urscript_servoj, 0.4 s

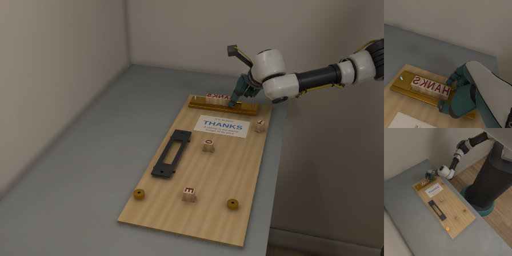R joints -6 44 89 -1 -84 134, 354 -626 45, 39 -23 -89, -51 -86 0, 24, tips 15 19 124, 15 74 125, 7 43 74, -10 40 66, -22 39 59. Torso joints 398. Base. Camera 785 439 654, -23 -81 -53, -96 27 1
servoj([-0.0997, 0.7664, 1.5477, -0.0230, -1.4596, 2.3465])
rq_move(190)
set_thumb([0.015, 0.019, 0.124])
set_index([0.015, 0.074, 0.125])
set_middle([0.007, 0.043, 0.074])
set_ring([-0.010, 0.040, 0.066])
set_little([-0.022, 0.039, 0.059])
set_torso([0.398])
set_base([0.000, 0.000, 0.0000])

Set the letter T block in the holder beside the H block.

servoj([-0.1514, 0.9074, 1.6161, 0.1258, -1.2395, 2.1679])
set_thumb([0.015, 0.019, 0.125])
set_index([0.015, 0.075, 0.125])
set_ring([-0.010, 0.040, 0.065])
set_little([-0.021, 0.039, 0.060])
set_base([0.000, 0.000, 0.0001])
